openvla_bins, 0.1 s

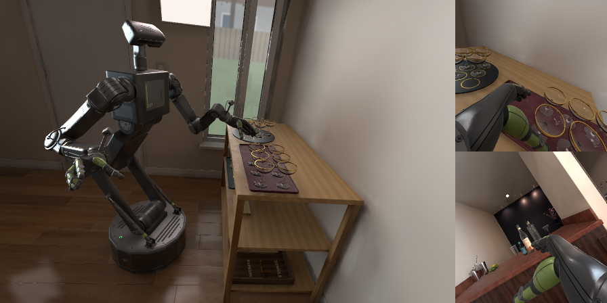R -361 72 614, 79 42 -44, -45 -7 -89, 96, tips 15 -12 123, 21 106 124, 4 106 125, -13 107 122, -28 104 102. L 117 -92 1203, 48 85 -20, -70 24 -67, 96, tips 16 13 123, 21 -105 124, 4 -107 125, -12 -106 122, -28 -104 102. Base. Camera 1386, 9 -90 -42

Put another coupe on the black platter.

128 128 128 128 128 128 255 128 128 128 128 128 128 128 128 128 128 128 128 128 128 128 129 129 128 128 128 128 255 128 128 128 128 128 128 128 128 128 128 128 128 128 128 128 128 128 128
